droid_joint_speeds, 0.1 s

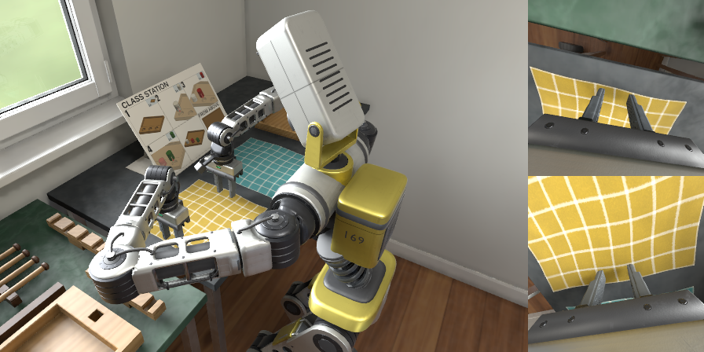R joints 97 26 -100 106 -85 81 -10, 396 -57 907, -1 0 -100, 100 -2 -1, 40. L joints 86 50 -88 114 -93 90 -26, 399 186 904, 0 0 -100, 100 -1 0, 40. Torso joints 373. Base. Camera -200 670 1660, 42 -68 -60, -85 -53 0

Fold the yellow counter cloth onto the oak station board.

[-0.02, -0.01, -0.01, 0.00, -0.03, -0.02, 0.00, 0.64, 0.00, 0.00, 0.00, 0.00, 0.00, 0.00, 0.00, 0.64, 0.000, 0.000, 0.000, 0.00]
